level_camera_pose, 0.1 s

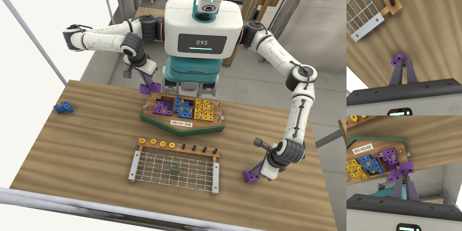R -93 682 582, 12 97 22, -86 -1 52, 13. L 394 814 199, 0 100 0, 53 0 85, 13. Base. Camera 878, 3 87 50, 100 -4 0
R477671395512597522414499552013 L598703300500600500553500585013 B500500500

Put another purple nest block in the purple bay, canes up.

R489673397513597523413500549000 L599703300500600500553500585000
